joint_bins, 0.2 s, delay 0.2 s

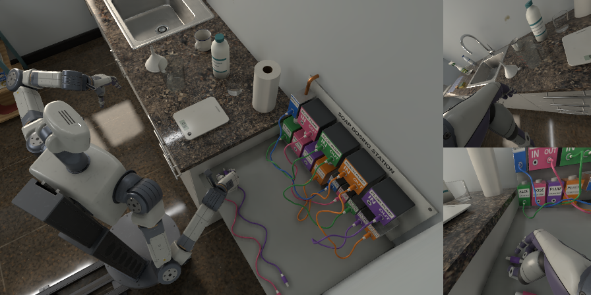R joints -29 18 36 137 47 -64 44, 387 -356 43, 43 54 -73, 78 -63 0, 16, tips 15 25 125, 15 69 125, 6 44 74, -10 40 66, -21 39 59. L joints 93 60 -60 140 79 -103 75, 402 198 272, 0 0 -100, -100 0 0, 96, tips 15 12 123, 21 -106 124, 4 -106 125, -13 -107 122, -28 -104 102. Torso joints 632. Base. Camera -152 -688 1375, 42 26 -87, 47 -88 -4

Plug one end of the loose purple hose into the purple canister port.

131 132 123 117 128 131 122 43 128 128 128 128 128 128 128 128 128 128 128 128 128 128 128 128 128 128 128 128 128 128 255 128 128 128 128 128 128 128 128 128 128 128 128 128 128 128 128 128 128 128
